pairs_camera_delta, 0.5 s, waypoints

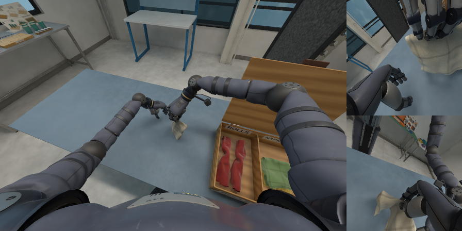R 23 19 650, -5 54 84, -78 51 -37, 0, tips 17 43 123, 21 58 126, 4 55 125, -13 50 121, -28 52 110. L -76 -2 788, 7 65 76, -78 51 -37, 43, tips 15 -18 124, 21 -76 125, 4 -76 125, -12 -77 122, -28 -79 109. Base. Head 0 54. Camera 716, 0 -58 -81

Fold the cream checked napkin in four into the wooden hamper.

R: position x=+0 y=-4 z=-2 rotation rx=-0.3 ry=+0.0 rz=+0.0 thumb thumb_x=+1 thumb_y=+17 thumb_z=-7 index index_x=+0 index_y=-13 index_z=-5 middle middle_x=+0 middle_y=-4 middle_z=-3 ring ring_x=+0 ring_y=+1 ring_z=+1 little little_x=+0 little_y=+1 little_z=+0 | L: position x=+0 y=+0 z=+0 grip=-1 thumb thumb_x=+0 thumb_y=+0 thumb_z=+0 index index_x=+0 index_y=+0 index_z=+0 middle middle_x=+0 middle_y=-1 middle_z=+0 ring ring_x=+0 ring_y=-1 ring_z=+0 little little_x=+0 little_y=-1 little_z=+0 | base forward=+0 left=+0 turn_left=+0.0 | head pan=-0.8 tilt=-0.1
